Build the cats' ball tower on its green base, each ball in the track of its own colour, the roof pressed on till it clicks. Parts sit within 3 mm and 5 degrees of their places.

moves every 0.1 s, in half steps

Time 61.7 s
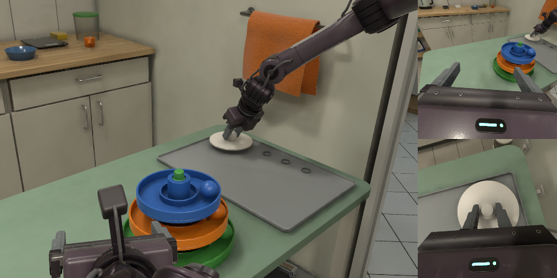C525 R523634550469584544582500557033e601527497 L472588364470529591595505530110e554540261

R483442419500480500500
R479444405500478500500
R475446404500478500500
R475450404500478500500
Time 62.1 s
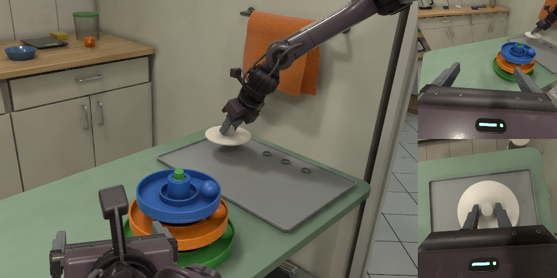C525 R519622531463584539572500569033e607518500 L472588363470529591595505530110e554540260

R475450404500478500500
R478450403500478500500
R476452400500478500500
R476454400500478500500
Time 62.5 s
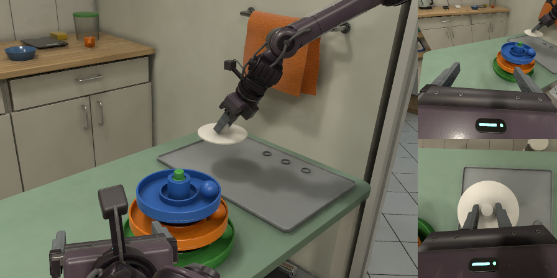C525 R513611510457584532559500581033e609514501 L472588363470529591595505530110e554540261

R476454400500478500500
R478458401500478500500
R478460401498478500500
R476460400498478500500
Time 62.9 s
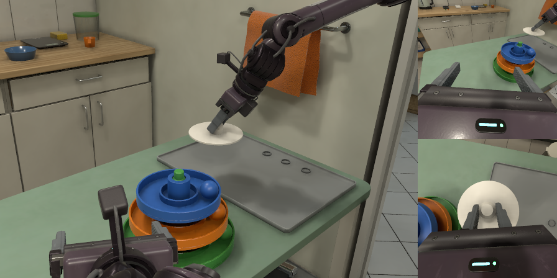C525 R508602488452584524545500589033e607515500 L472588363470529591595505530110e554540261

R476462396500478500500
R476466396500478500500
R478470397500478500500e451530489
R478474395500478500500e443532485
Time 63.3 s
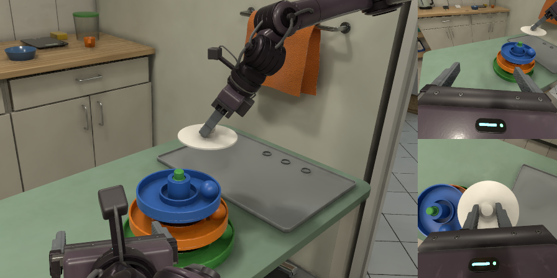C525 R503595465448584516529500596033e599520499 L472588363470529591595505530110e554540260

R476480394500478500500e437538478
R476488392500478500500
R478498397500480500500
R481506413500482500500
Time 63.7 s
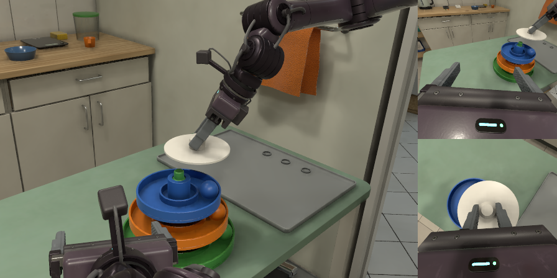C525 R497592442447584507513500599033e585529493 L472588363470529591595505530110e554540260

R488512435498486500500
R496510466498492500500
hold
hold
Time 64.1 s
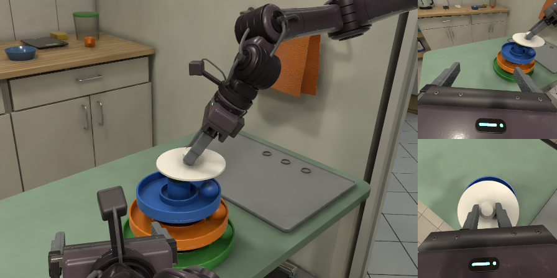C525 R495594432447584503506500600033e581533490 L472588363470529591595505530110e554540260

hold
hold
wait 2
R502498502
hold
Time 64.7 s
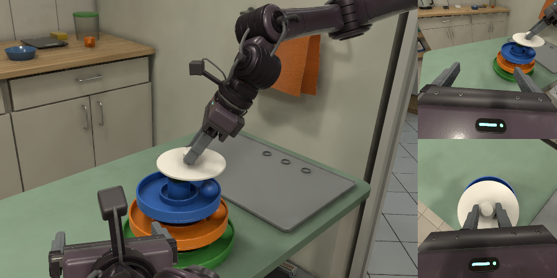C525 R495594433447584503506500600033e581533490 L472588363470529591595505530110e554540260

hold
hold
R486504501
R472510502
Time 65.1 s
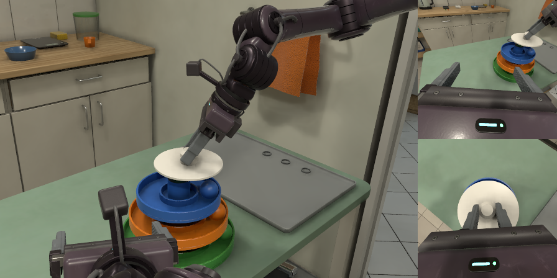C525 R493595433447584503506500600033e580533490 L472588363470529591595505530110e554540260

R474514503
R482516501
R494516502
R502516500
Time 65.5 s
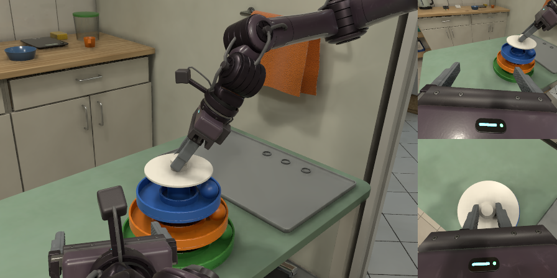C525 R489599434447585503506500600033e578534488 L472588363470529591595505530110e554540260

R504516500
R502516500
R502514500
R502510500
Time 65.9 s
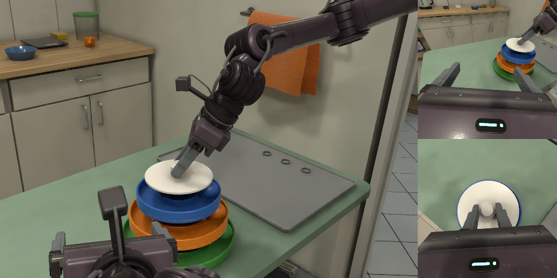C525 R489602433446584503506500600033e579535488 L472588363470529591595505530110e554540260

R502504500
hold
hold
R504512500
R504520502
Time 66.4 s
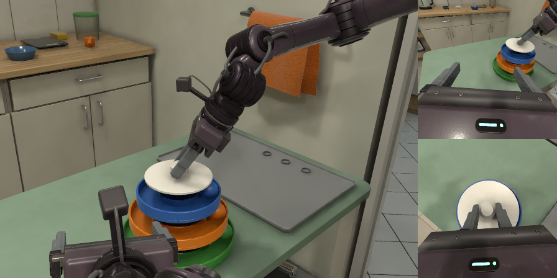C525 R489602433446584503506500600033e579536488 L472588363470529591595505530110e554540261

R504526502
R504532502
R502532502500500496500
hold
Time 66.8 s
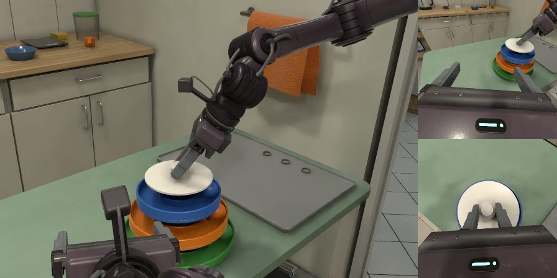C525 R489603433444583503506500600033e580536488 L472588363470529591595505530110e554540261

hold
hold
R504522502
R504510502
R504500502
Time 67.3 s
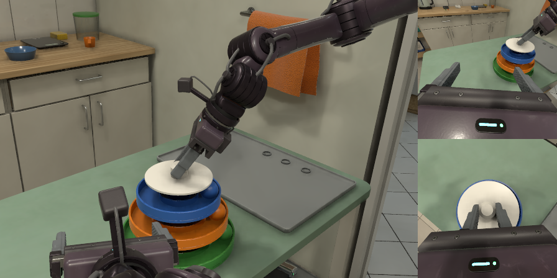C525 R489603433445584503506500600033e580536488 L472588363470529591595505530110e553540261

R502492502
R502490502
hold
hold
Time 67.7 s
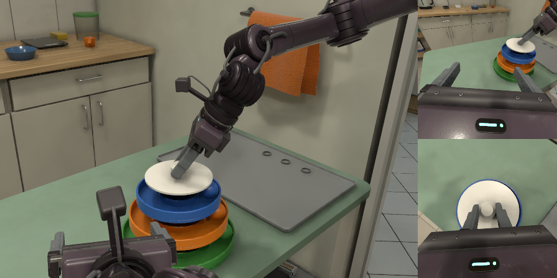C525 R489603433447585503506500600033e579536488 L471588363470529591595505530110e554540260

R502490500
hold
R502492500500502502512
R502494500
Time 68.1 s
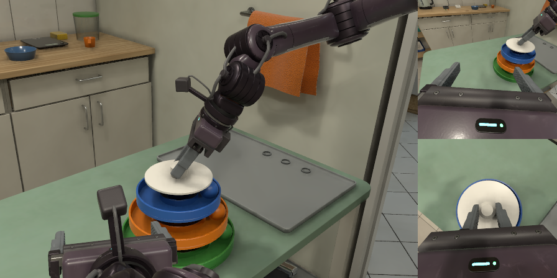C525 R489603434447584503506500600033e579536488 L472588363470529591595505530110e554540260

R502498500500500500519
hold
hold
hold
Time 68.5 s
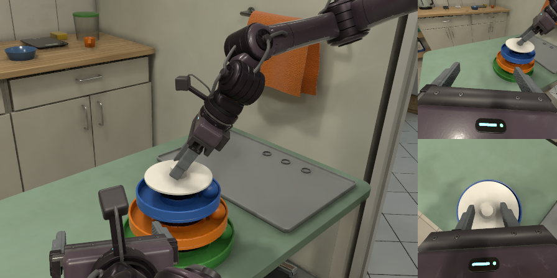C525 R489602434446584503506500600052e579536488 L472588363470529591595505530110e554540260

R506500500500500500540
R516484499500500500540
R528462498500500500540
R542440496500500500530
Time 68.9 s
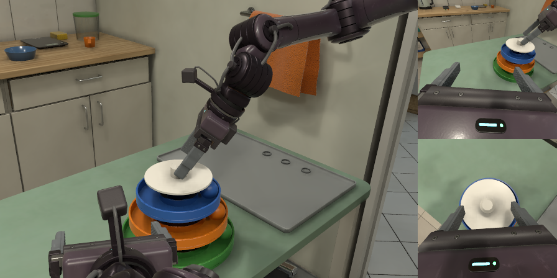C525 R493596433446584503506500600102e580534489 L472588363470529591595505530110e554540260

R550426497
R552420497
R550424497e491460512
R540442498e487456509
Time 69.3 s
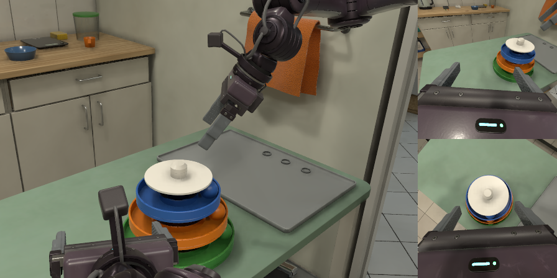C525 R504580432446584503506500600110e581527492 L472588363470529591595505530110e554540260

R526460499e490466507
R514480501e492482502
Re494494498
hold
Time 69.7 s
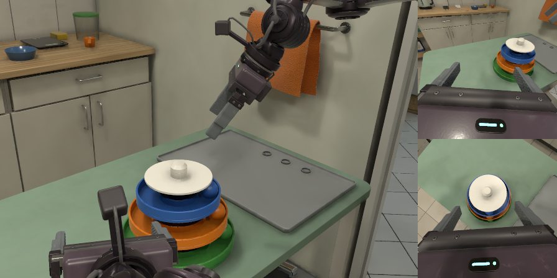C525 R506576433446584503506500600110e580522494 L472588363470529591595505530110e554540260

hold
hold
hold
hold
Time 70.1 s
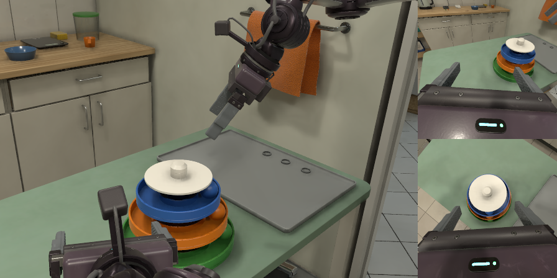C525 R506576433447584503506500600110e580522494 L472588363470529591595505530110e554540260

hold
hold
hold
hold
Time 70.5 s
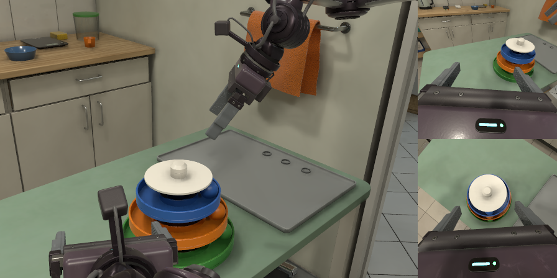C525 R506576433447584503506500600110e580522494 L472588363470529591595505530110e554540260

done
